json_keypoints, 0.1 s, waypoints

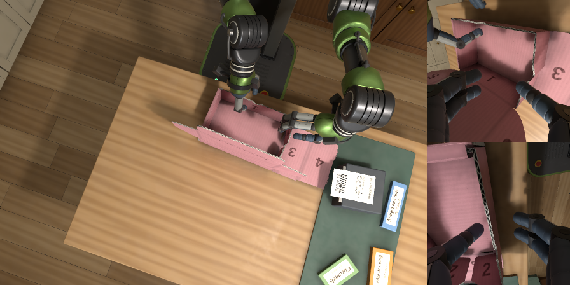R 450 57 66, 2 24 -97, -100 9 0, 38, tips 0 -28 145, 12 27 147, -12 27 147. L 529 193 147, 9 -64 -76, 7 77 -63, 45, tips 0 31 145, 12 -31 146, -12 -31 147. Base. Camera 767 58 933, -18 -6 -98, -31 95 0
{"right": {"points": [447.3, 28.1, 182.6, 478.9, 53.9, 66.0, 420.7, 59.5, 66.1], "thumb": [0.0, -28.3, 145.5], "index": [11.5, 27.1, 146.9], "middle": [-11.5, 27.4, 146.8]}, "left": {"points": [517.7, 269.1, 238.8, 531.3, 217.6, 126.5, 526.6, 167.6, 167.6], "thumb": [0.0, 31.5, 145.2], "index": [11.5, -30.5, 146.4], "middle": [-11.5, -30.5, 146.8]}, "base": [0.0, 0.0, 0.000]}

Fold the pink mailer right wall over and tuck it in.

{"right": {"points": [446.8, 29.0, 165.9, 479.4, 55.0, 49.5, 419.7, 60.7, 49.4], "thumb": [0.0, -29.2, 145.9], "index": [11.5, 27.6, 147.2], "middle": [-11.5, 28.4, 147.0]}, "left": {"points": [517.4, 268.7, 239.1, 531.2, 217.0, 126.8, 526.1, 167.2, 167.9], "index": [11.5, -30.6, 146.4], "middle": [-11.5, -30.6, 146.8]}, "base": [-0.4, -0.1, 0.001]}
